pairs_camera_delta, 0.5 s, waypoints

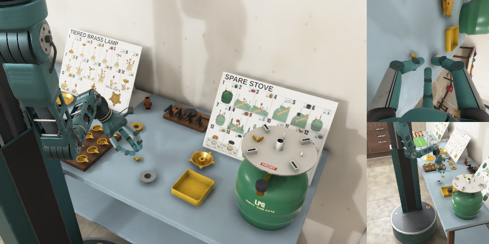R -176 99 1301, 65 76 5, 6 2 -100, 19, tips 0 -18 153, 15 9 152, -15 9 153. Base. Camera 928, 0 -80 -61

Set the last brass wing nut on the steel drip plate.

position x=-5 y=+4 z=+6 rotation rx=+6.0 ry=+7.3 rz=+8.7 grip=+1 thumb thumb_x=+0 thumb_y=+0 thumb_z=+0 index index_x=+0 index_y=+0 index_z=+0 middle middle_x=+0 middle_y=+0 middle_z=+0 | base forward=+0 left=+0 turn_left=+0.0
